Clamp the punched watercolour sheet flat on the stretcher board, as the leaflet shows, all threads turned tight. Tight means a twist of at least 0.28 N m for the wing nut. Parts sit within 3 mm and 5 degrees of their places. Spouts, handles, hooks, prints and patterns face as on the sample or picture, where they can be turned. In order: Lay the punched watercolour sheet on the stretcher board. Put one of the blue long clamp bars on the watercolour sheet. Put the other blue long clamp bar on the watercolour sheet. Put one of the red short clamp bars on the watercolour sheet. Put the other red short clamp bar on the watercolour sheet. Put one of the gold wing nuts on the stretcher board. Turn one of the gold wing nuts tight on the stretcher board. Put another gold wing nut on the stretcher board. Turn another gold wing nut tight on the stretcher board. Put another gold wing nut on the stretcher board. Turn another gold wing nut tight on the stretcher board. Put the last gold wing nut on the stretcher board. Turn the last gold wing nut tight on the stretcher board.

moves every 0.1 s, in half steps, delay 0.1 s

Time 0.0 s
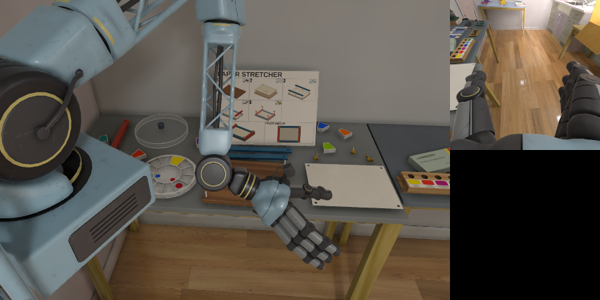C539 R548653376590538477476499403152t500408676i530590678m500590678r470590678e487522441

hold
R500504500
R500514500e500516500
R500530500e500530500
R500544500e500546500
R500554500e501556501
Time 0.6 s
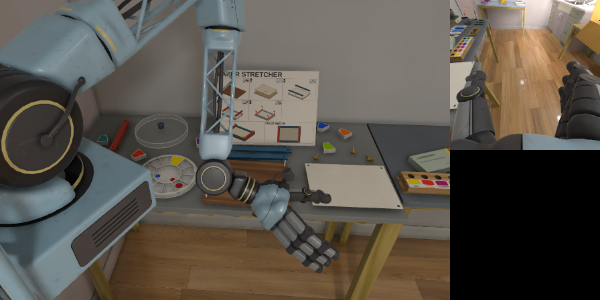C539 R548659376590538477476499403152t500408676i530590678m500590678r470590678e487527442

R500554500e501556501
R500548500e500548500
R500544500e500544500
R500542500e500542500
R500540500e500540500
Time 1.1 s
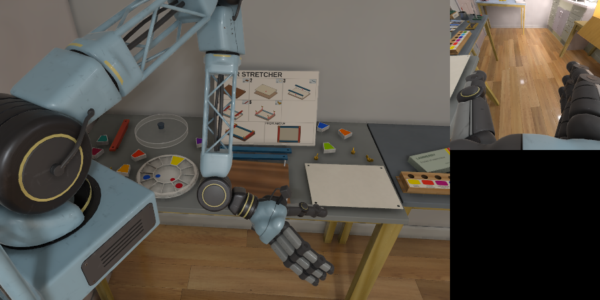C539 R548671376590538477476499403152t500408676i530590678m500590678r470590678e487538442

R500540500e500540500
R500540500e500540500
R500538500e500538500
R500536500e499534499
R500526500e497524497
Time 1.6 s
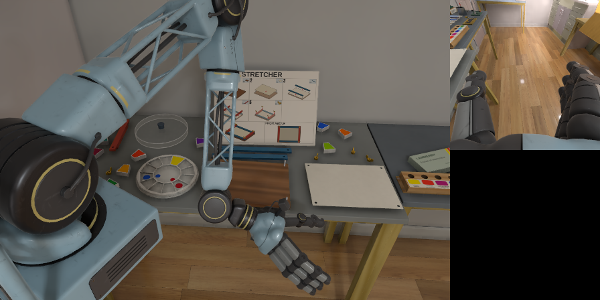C539 R548681376590538477476499403152t500408676i530590678m500590678r470590678e487549442

hold
hold
R500500497
hold
hold
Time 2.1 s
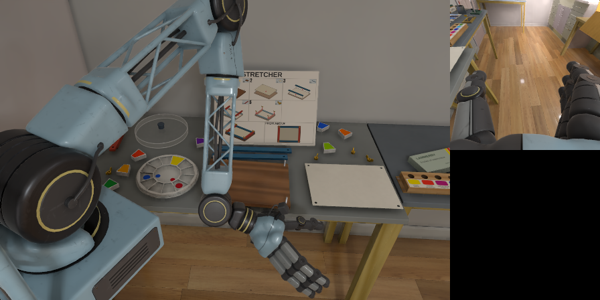C539 R548683376590538477476499403152t500408676i530590678m500590678r470590678e487551442

R502502507501504493500
R505502513504510487500
R509504522506518479500
R514502526509524476500
R512504528513526474500
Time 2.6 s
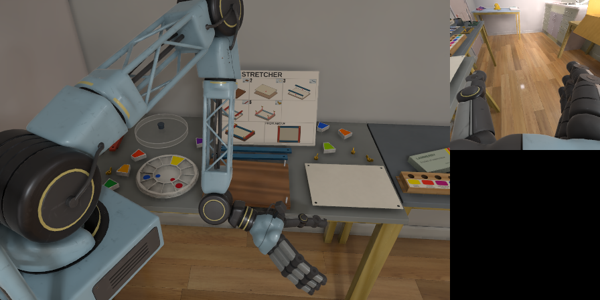C539 R550684379591528468465507406152t500408676i530590678m500590678r470590678e484556445

R512504528516526474500
R512504525518526475500
R515502525519528477500e510510495
R513502524521528478500e518504490
R513502524521528481500
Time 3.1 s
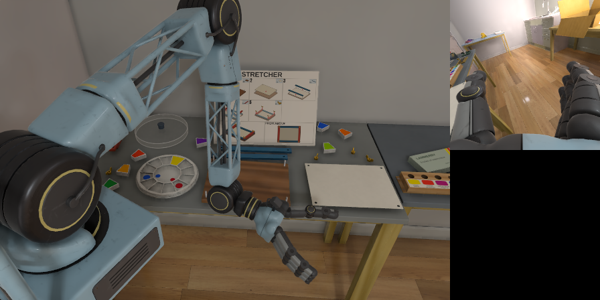C539 R553684386585516450448530420152t500408676i530590678m500590678r470590678e485560445

R512500522522526482500
R512502522524526484500
R512502522524528484500
R515500522525528485500
R515500522525528485500
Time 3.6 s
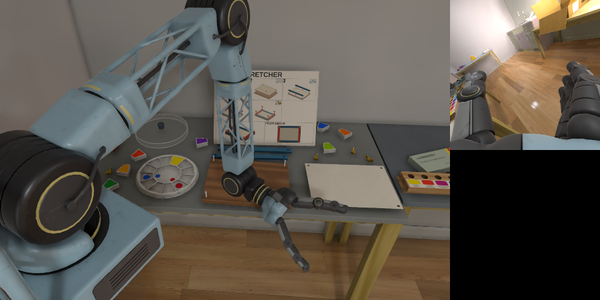C539 R556684391575515435438551440152t500408676i530590678m500590678r470590678e489559442

R515500522526528486500
R515500522525528488500e529482475
R515498522525528488500e532482472
R513500521525528488500
R515500522527528489500
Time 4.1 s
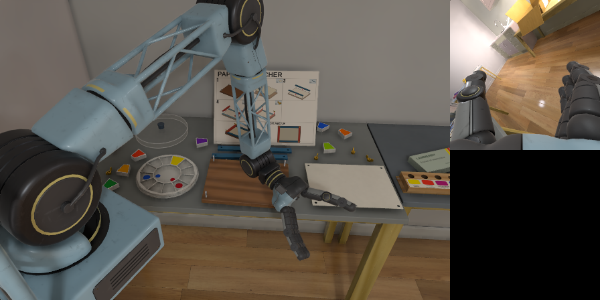C539 R559684396559523422434569471152t500408676i530590678m500590678r470590678e495555437

R513500524525528491500
R516498524525530491500
R515500522527530492500
R516500524527528492500
R516500524527528492500
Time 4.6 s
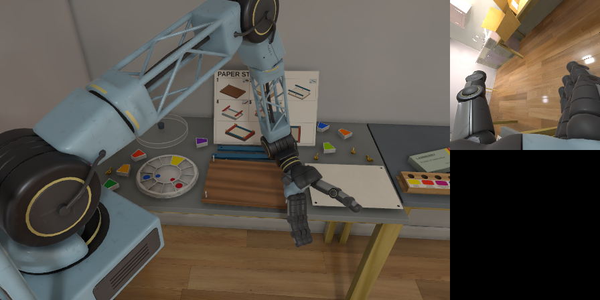C539 R562685402540538417437577505152t500408676i530590678m500590678r470590678e502551430

R518498525525530494500
R518498525527530495500
R518500525527530495500
R518500528528530493500
R519502529527530495500
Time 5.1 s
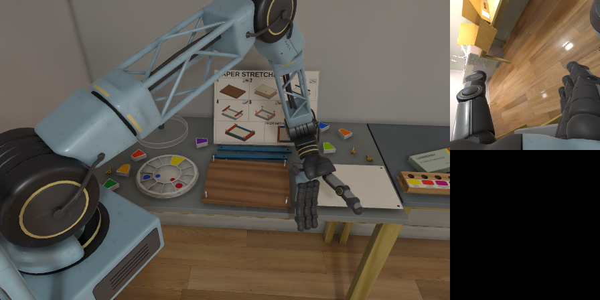C539 R566685409521555419447576538152t500408676i530590678m500590678r470590678e509547422

R521500530527528495500e533490459
R522500532527528495500
R522500535528530496500
R522502538528530496500
R527504539528530496500
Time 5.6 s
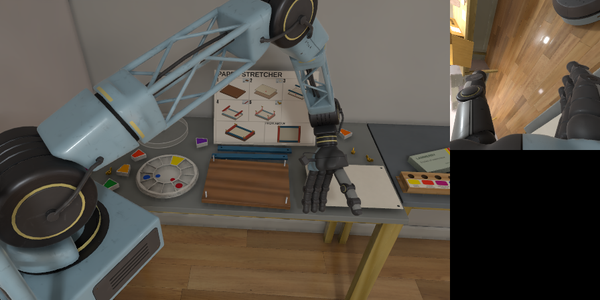C539 R571686418504572431464565567152t500408676i530590678m500590678r470590678e516545413

R528504543528528496500
R530506547530528498500
R531506554530528498500
R536508564531526496500
R542512575531524496500
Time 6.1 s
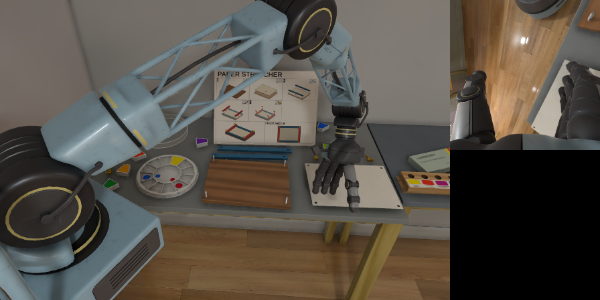C539 R578687431491587452486547587152t500408676i530590678m500590678r470590678e523547405

R548514583532522495500
R551516592531518493500
R552518596528512491500
R551522600524508489500
R553524602522504488500
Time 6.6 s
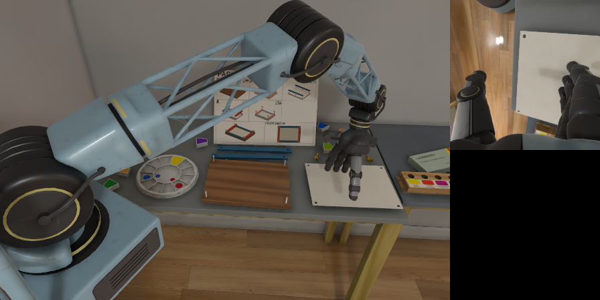C539 R592692456491597478504522597152t500408676i530590678m500590678r470590678e528561404

R550524599521502487500
R539520581518500487500
R527516559512498490500
R515508531507498493500
R506504514
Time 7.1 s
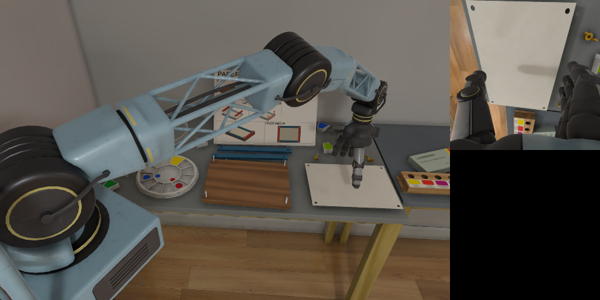C539 R601696474498600490506510599152t500408676i530590678m500590678r470590678e527574409

hold
hold
R508520497501500499500
R514538497
R511548497
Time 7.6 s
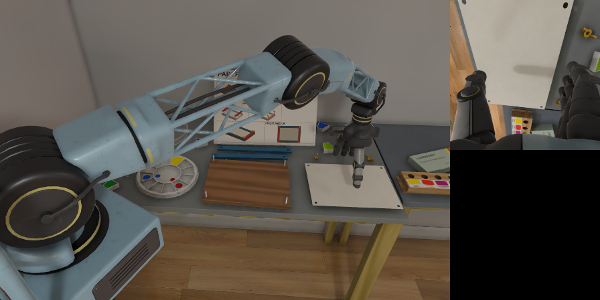C539 R603700474500600491506509599152t500408676i530590678m500590678r470590678e527579409

R504540501
R500530500
R500522497
R501512490
R498504479
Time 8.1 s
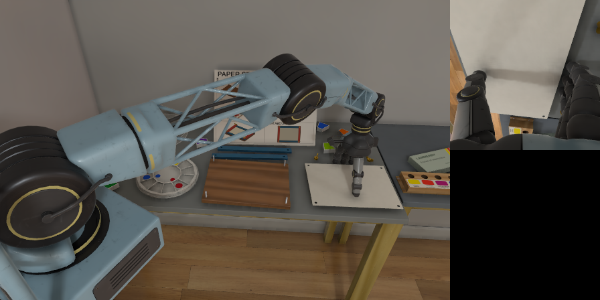C539 R604707474500600491506509599152t500408676i530590678m500590678r470590678e527586410

R498500468e515462473
R497498462
R499500458
R497500456
R497500456
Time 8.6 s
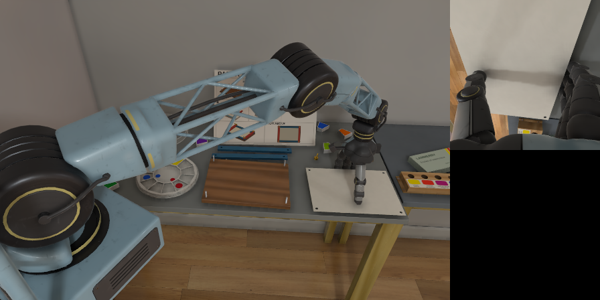C539 R603707465500600492506508599152t500408676i530591678m500590678r470590678e530578405

R497498459
R498500468
R499500480
R500500489
hold
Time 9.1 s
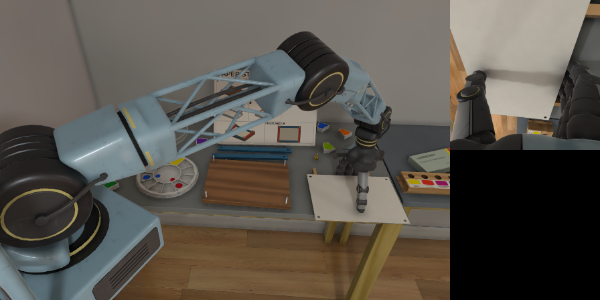C539 R603707458500600492506508599152t500408676i530591678m500590678r470590678e532571400

hold
hold
R500476492511500500500t500503500i500497500m500497500r500497500
R498454479523500499500t500507500i500493500m500493500r500493500
R499440460534500499500t500510500i500490500m500490500r500490500
R496452449538500500500t500511500i500489500m500489500r500489500
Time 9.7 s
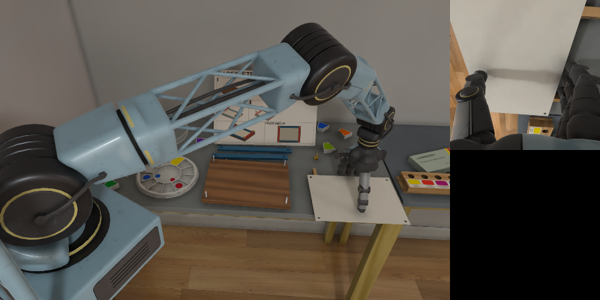C539 R603703456501600499506501600152t500411676i530587678m500587678r470587678e534563394

R495466435540500499500t500509500i500489500m500489500r500489500e530430363
R493476422540500499500t500508500i500489500m500489500r500489500e524444361
R493486417537500499500t500506499i500489499m500489499r500489499e523466362
R496496417535500500500t500506499i500489499m500489499r500489499e523490362
R495508421533500500500t500506499i500489500m500489500r500489500e523514359
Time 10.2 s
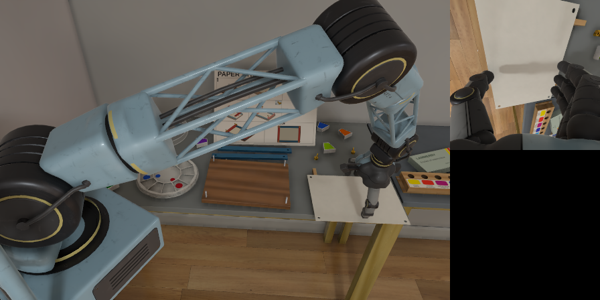C539 R601694440503595531505469595123t500424677i530570678m500570678r470570678e540546362

R495516429533500500500t500508499i500489500m500489500r500489500e521536352
R495524435534500499500t500509500i500489501m500489501r500489501e518558347
R496534446534500499500t500509500i500488500m500488500r500488500e514584348
R497540456537500499500t500510500i500488500m500488500r500488500e507610347
R498542470537500499500t500510500i500488500m500488500r500488500e499626359
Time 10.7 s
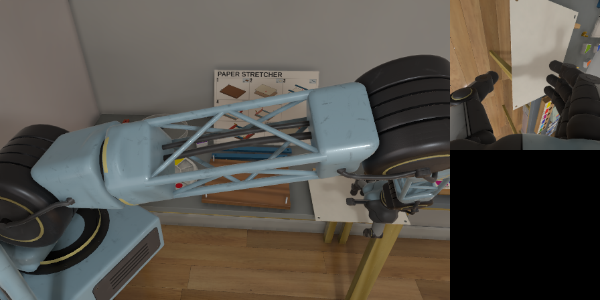C539 R600699424503583556505444583097t500434676i530554678m500554678r470554678e545555327

R499540480538500497500t500511500i500489500m500489500r500489500e490640373
R500536494538500497500t500510500i500488500m500488500r500488500e483644393
R500532506541500497500t500510500i500488500m500488500r500488500e475648410
R500522514540500499500t500511500i500488500m500488500r500488500e471640432
R501514517537500499500t500511500i500495500m500495500r500495500e469626449
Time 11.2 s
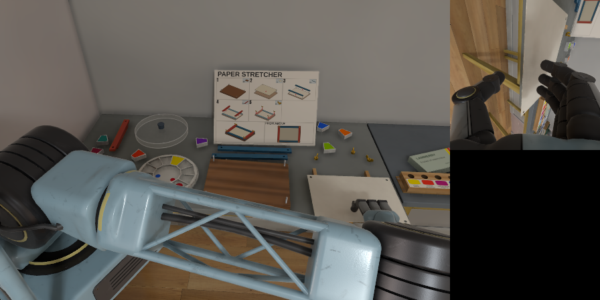C539 R600708420504561579504421561066t500448676i530537678m500537678r470537678e542588298

R500506514527502498500t500512500i500495500m500495500r500495500
Rt500512500
Rt500512500
Rt500503499i500498499m500498499r500498499
Rt500510497i500493498m500493498r500493498
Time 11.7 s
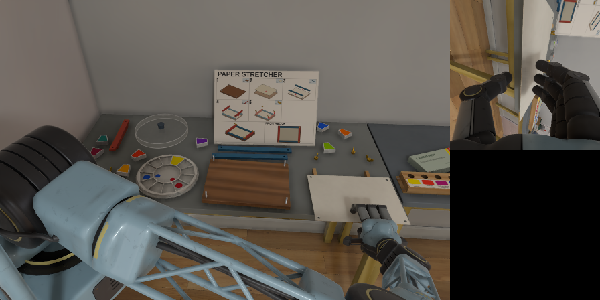C539 R600709423506546589503411546042t500463676i530529678m500529678r470529678e538606291

Rt500502500i500499500m500499500r500499500
R500498503t500501500
R501496517t500508499i500498500m500498500r500498500
R502494532t500500501i500502501m500502501r500502501
R502496535501498499500t500501500i500501500m500501500r500501500
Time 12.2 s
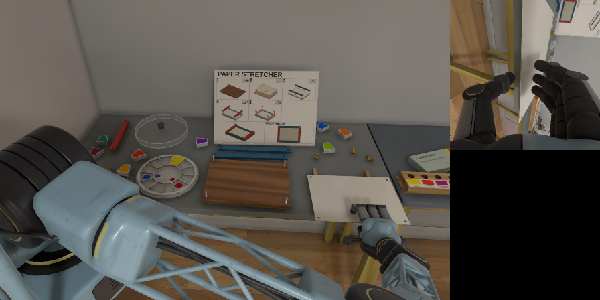C539 R600709424506546589503411546035t500468675i530526678m500526678r470526678e538607291

R502496527t500498501i500503500m500503500r500503500
R500496514500500500500i500502500m500502500r500502500
R500492508
hold
hold
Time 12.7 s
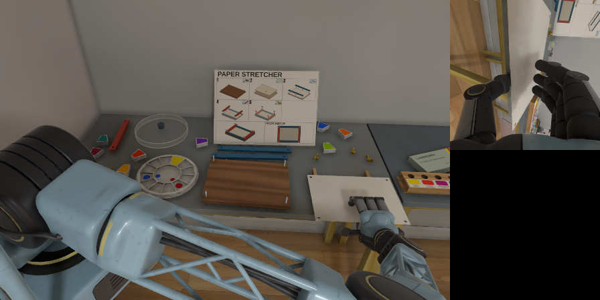C539 R601708430505545589503411545035t500469676i530528678m500528678r470528678e539607295

hold
hold
Ri500489499m500489499r500489499
Ri500484495m500484495r500484495
Ri500484495m500484495r500484495
Ri500485494m500485494r500485494
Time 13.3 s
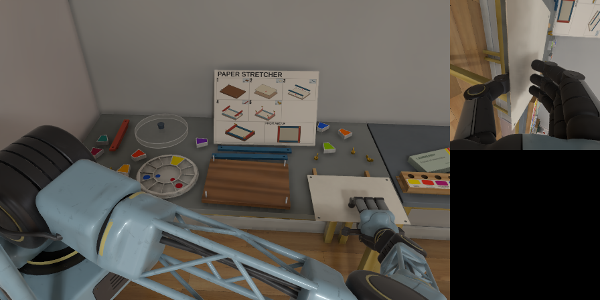C539 R601707430505545589503411545025t500469676i530517676m500517676r470517676e539606295

Ri500485493m500485493r500485493
Ri500486493m500486493r500486493
Ri500486492m500486492r500486492
Ri500487491m500487491r500487491
Ri500489492m500489492r500489492
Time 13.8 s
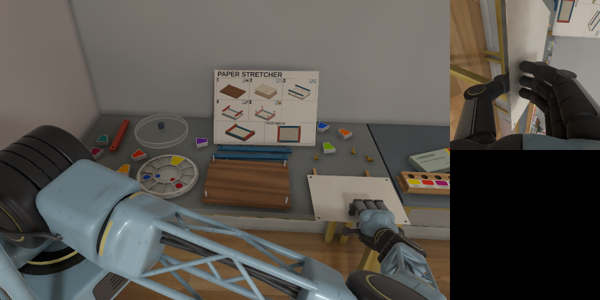C539 R601707430505545589503411545002t500469676i530495664m500495664r470495664e539606295

Ri500492493m500492493r500492493
Rt500501500i500493493m500493493r500493493
Ri500491492m500491492r500492492
Ri500492492m500492492r500492492
Ri500492491m500492491r500492491
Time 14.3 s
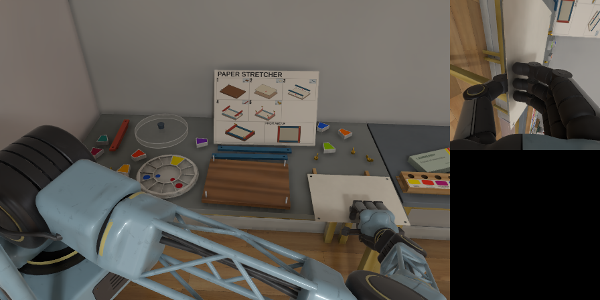C539 R601707430505545589503411545000t500466676i530486656m500486656r470486656e539607295

Ri500493492m500493492r500493492
Ri500495493m500495493r500495493
Ri500498496m500498496r500498497
Ri500502501m500502501r500502502
hold
Ri500505507m500505507r500505507
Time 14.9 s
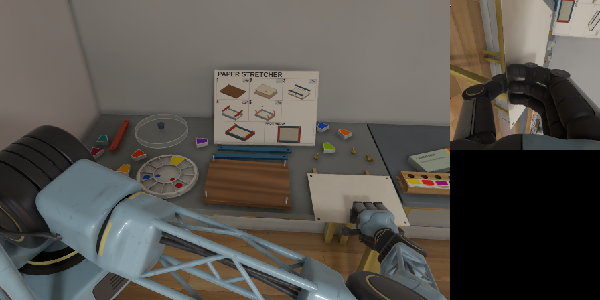C539 R601707430505545589503411545000t500465677i530481648m500481648r470481648e539607295

Ri500506507m500504506r500506507
Ri500506507m500502503r500507507
Ri500503504r500506506
Ri500499499m500499499r500499500
Ri500497497r500497497
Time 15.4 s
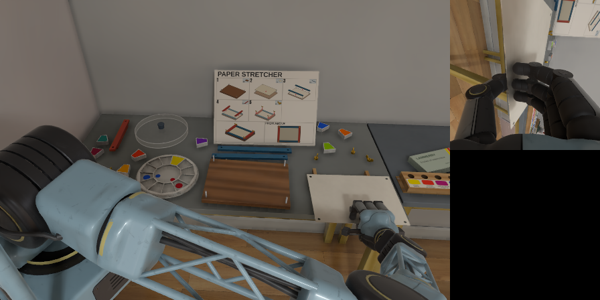C539 R601707430505545589503411545000t500468677i530488657m500486654r470490658e539606295

Rm500498499r500495495
R500490500i500497498m500497500
R499476499i500496497r500497497
R499460499i500495496m500496500r500496496
R497448500i500496495r500499499
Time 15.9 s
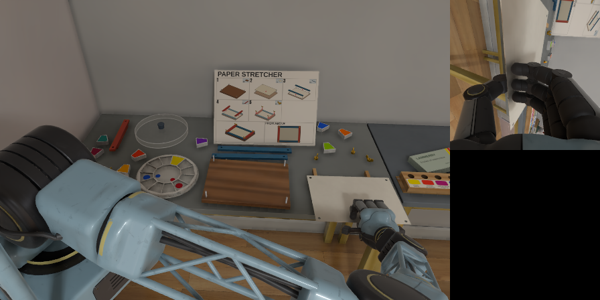C539 R601704430505545589503411545000t500467677i530485654m500485654r470485653e540603294

R494432503500500500500
R483422503
R459422508
R433432516
R410452523503502500500
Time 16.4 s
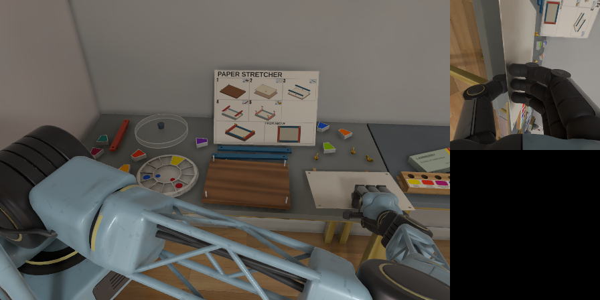C539 R595687431506545589503411545000t500466677i530482650m500484655r470484653e538589288

R399470523
R392486524
R392494527
R392500527501500501500
R392502524
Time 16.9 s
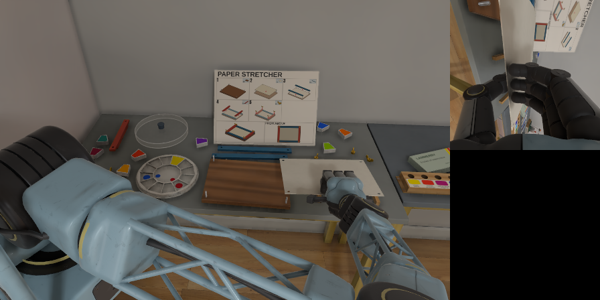C539 R572681437507544589503410544000t500466677i530482650m500484655r470484653e535591281

R390500526
R390500526503502500500
R392500527e484562488
R392500524e484564491
R393502526e487562499
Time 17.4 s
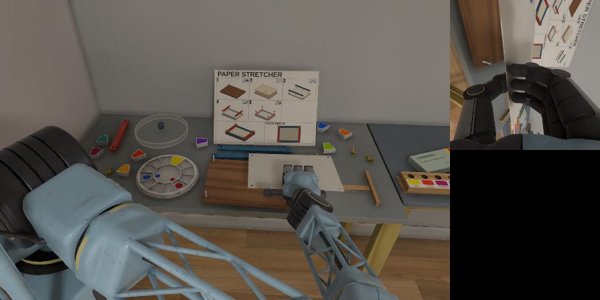C539 R544681444509543590504410543000t500466677i530482650m500484655r470484653e531603276

R393504526500500500500
R403504524
R413506522501502501500
R428512518
R441516513i500504505m500502499r500501501e480564506
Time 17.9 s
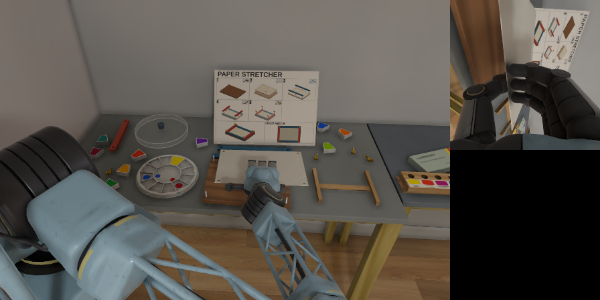C539 R517682451509543590505410543000t500466677i530482650m500484655r470484653e527622278

R463518507501502499500i500506507m500503498e480554503
R479518505i500508508m500505499e483542501
R492514503i500507507m500504499r500501501
Ri500503503m500501500
Ri500498498m500498500
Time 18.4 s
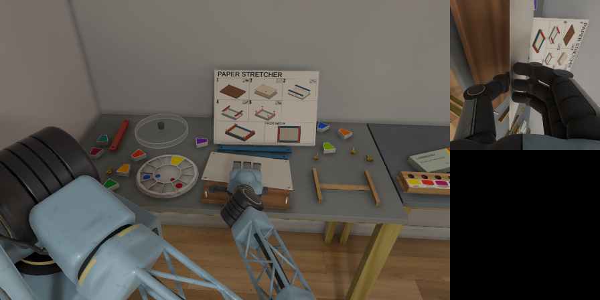C539 R510686452511542590505409542000t500467676i530490658m500488653r470485654e524631278

hold
hold
Ri500496496m500496500r500499499e509486505
Ri500497497m500495500r500498498e520470511
Rm500493500r500497498e524462515
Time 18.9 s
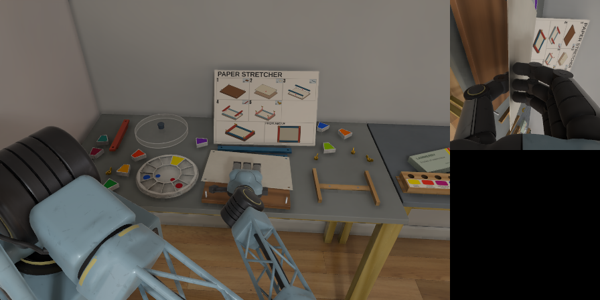C539 R510686452511542590505409542000t500468676i530488656m500486654r470486654e524630279

Rr500498499e523462516
Rm500495498r500500501e523460516
R500502500501500499500m500497496e514476511
R500506500504500496500e500502500
R499508501508498494500e486528492
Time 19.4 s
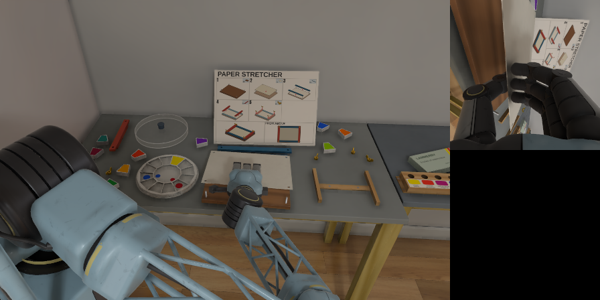C539 R510686452511542590505409542000t500465677i530486654m500483656r470484653e530621283

R497510503510498493500e476544485
R497512503508498491500e470552483
R499512501508500491500e467552483
R499508501508500494500e474540487
Re486520492
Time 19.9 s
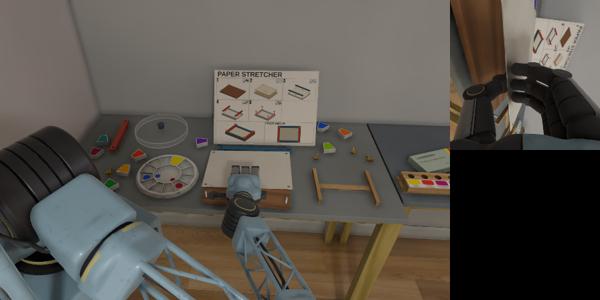C539 R510688453512535593498406535000t500466677i530486654m500483654r470484654e524631280

Re496506496
Re500500497
Re500500500
Re500500500
Re500500500
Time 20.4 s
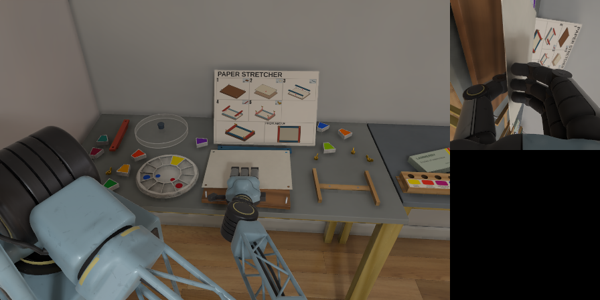C539 R510689453513532594497406533000t500466677i530485654m500483654r470484654e523634279

R500504500497500503500
R501508501493500507500
R503514503490500510500
R503516503490500510500
R501516501493500507500
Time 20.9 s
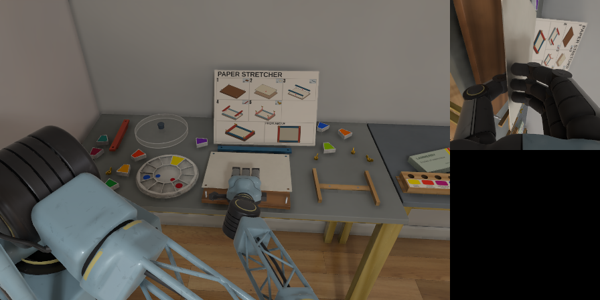C539 R510691453511537592502407537000t500466677i530485654m500483654r470484654e526629281

R501514501
R500514500499500501500
R500512500
R500508500
hold
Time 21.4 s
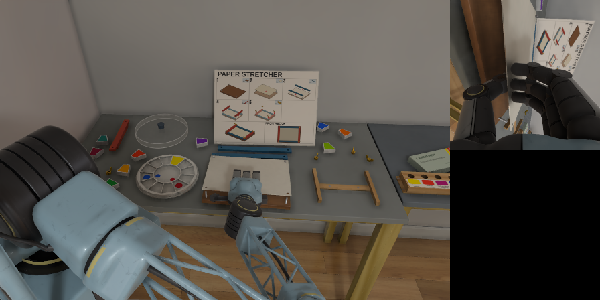C539 R510695453510540591504408540000t500466677i530485654m500483654r470484654e528628284

hold
hold
R500506500
R500512500
R500516500
R500516500
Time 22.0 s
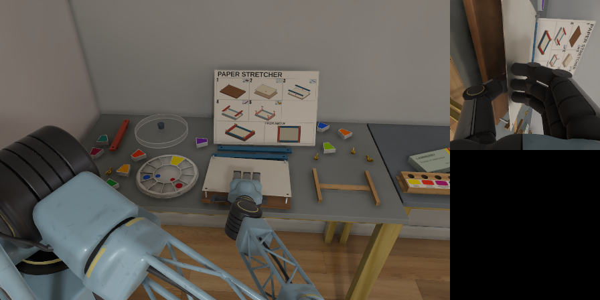C539 R510696453510540591504408540000t500466677i530485654m500483654r470484654e528629284

R500512500
R500508500
hold
hold
hold
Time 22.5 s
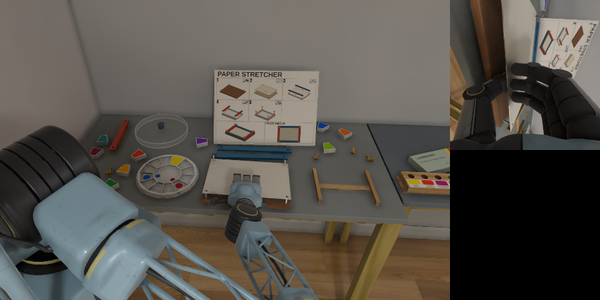C539 R510699453510540591504408540000t500466677i530485654m500483654r470484654e527631284

R500500500494500500500t500503499m500501500
R500500500490500502500t500501500
R500500503487500502500t500499500m500500501e538446536
R500500503484500502500i500501500r500501500
R500498500484500502500t500498500m500501500
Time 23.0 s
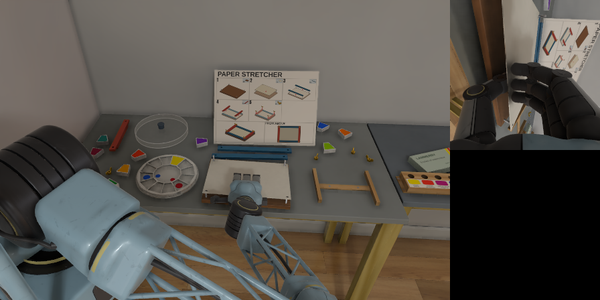C539 R510699454509546588505411546000t500466677i530485654m500484654r470484654e534620290

R500498497486500500500t500498500i500502501m500501500r500502501
R498500487t500497499i500514510m500514509r500514510
R498500482i500515511m500517511r500515511
R498500479m500513509
R498500479t500497500e491498478
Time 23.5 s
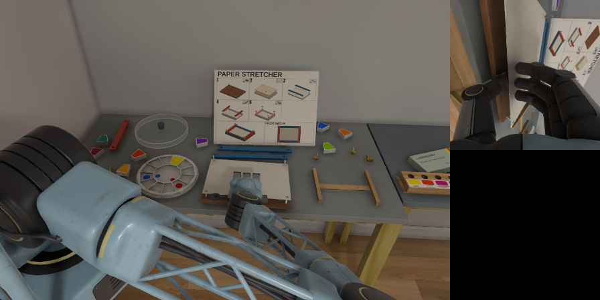C539 R510699451509553584506415553007t500464676i530495661m500494661r470494661e538612294

R498502479499500501500e491498478
R497502480t500497501
R496502477
R496502477
R498500484
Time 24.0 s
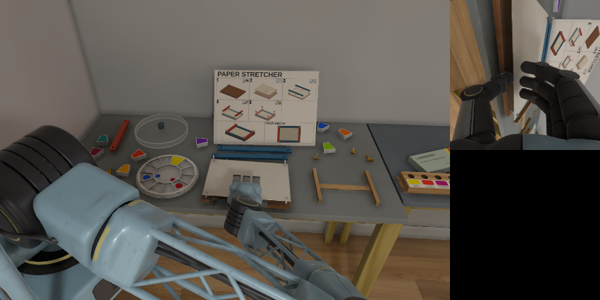C539 R509699446509553584506415553013t500463676i530501665m500500665r470500665e535612288

R500500494t500501500i500511506m500510506r500511506
Rt500503500i500518510m500520510r500519510
Rt500504499i500520509m500522510r500521510
R500498500499500499500t500502499i500513508m500513508r500513508
R501496501496496496500t500505500i500505505m500504505r500505505
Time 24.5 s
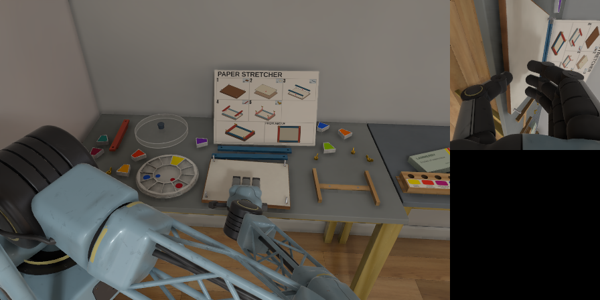C539 R509699444509553584506415553029t500463676i530516673m500515674r470515673e535611286

R503492503491488492500t500507500i500502504m500500503r500501503
R503486506488480486500t500510500i500498501m500497501r500497501
R504478507484476482500t500512500i500495500m500497500r500496500e542380572
R506474508481476482500t500506500i500499500m500499500r500499500e538374580
R506470508481476485500t500506498i500495499m500495499r500495499e527368588
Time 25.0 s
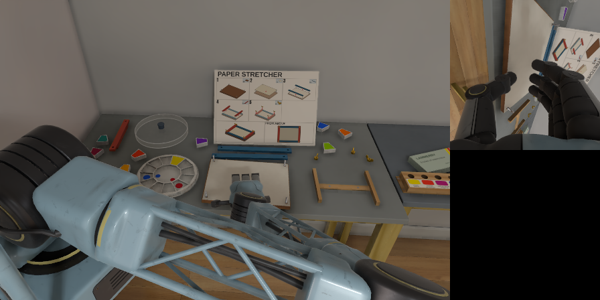C539 R510697445504559580492420559023t500472676i530520678m500519678r470519678e541594296

R507468510480478486500t500501500i500498500m500499500r500499500e518362591
R509466511481480488500t500504500e507360600
R509462511481482488500e496358601
R509460511481484488500t500504500
R510458512481486491500t500508497i500495498m500496498r500496498
